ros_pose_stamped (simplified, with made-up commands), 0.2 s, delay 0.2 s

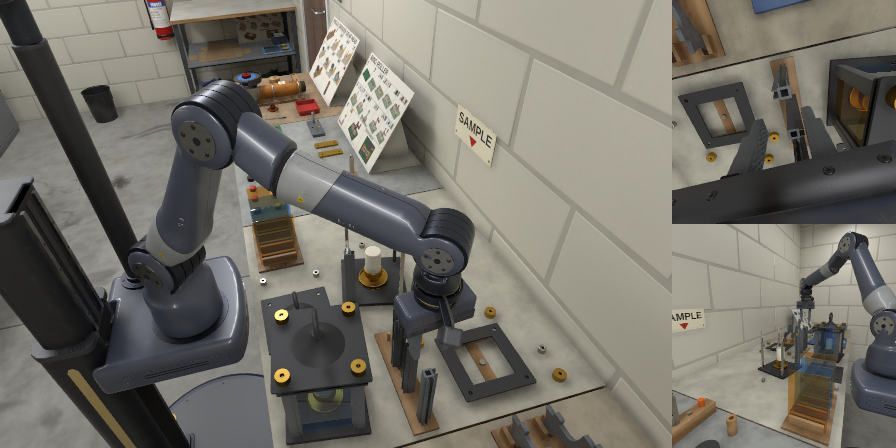R 473 -308 1053, 0 0 -100, -100 -8 0, 39. Base. Camera 257 -685 1652, 16 76 -63, 97 -24 -5
pose: {position: {x: 0.4733, y: -0.3081, z: 1.0533}, orientation: {x: 0.736, y: -0.677, z: -0.002, w: 0.001}}
gripper: {position: 0.0389}
base: {forward: 0.0000, left: 0.0000, turn_left: 0.000}

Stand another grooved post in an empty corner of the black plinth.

pose: {position: {x: 0.4771, y: -0.3278, z: 1.0334}, orientation: {x: 0.706, y: -0.708, z: 0.000, w: 0.002}}
base: {forward: 0.0001, left: 0.0000, turn_left: 0.000}
